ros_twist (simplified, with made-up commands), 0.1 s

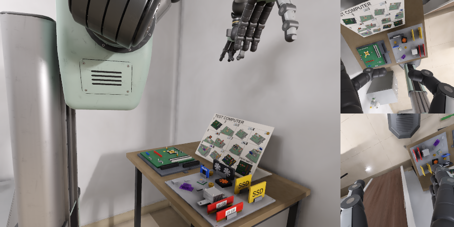R 386 -144 573, 0 0 -100, 0 100 0, 126, tips 0 -75 145, 23 74 147, 0 74 147, -23 74 147. L 572 316 572, 0 0 -100, 0 -100 0, 37, tips 0 28 129, 23 -102 129, 0 -26 131, -23 -102 129. Base. Camera 91 -561 482, 21 96 -18, 98 -20 5

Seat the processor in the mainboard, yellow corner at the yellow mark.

right_twist: {linear: {x: 0.000, y: 0.000, z: 0.000}, angular: {x: 0.00, y: 0.00, z: 0.00}}
right_gripper: {position: 0.126}
right_thumb: {thumb_x: 0.000, thumb_y: 0.000, thumb_z: 0.000}
right_index: {index_x: 0.000, index_y: 0.000, index_z: 0.000}
right_middle: {middle_x: 0.000, middle_y: 0.000, middle_z: 0.000}
right_ring: {ring_x: 0.000, ring_y: 0.000, ring_z: 0.000}
left_twist: {linear: {x: -0.005, y: 0.000, z: -0.008}, angular: {x: 0.00, y: 0.00, z: 0.00}}
left_gripper: {position: 0.037}
left_thumb: {thumb_x: 0.000, thumb_y: 0.000, thumb_z: 0.000}
left_index: {index_x: 0.000, index_y: 0.000, index_z: 0.000}
left_middle: {middle_x: 0.000, middle_y: 0.000, middle_z: 0.000}
left_ring: {ring_x: 0.000, ring_y: 0.000, ring_z: 0.000}
cmd_vel: {linear: {x: -0.004, y: 0.000}, angular: {z: 0.00}}
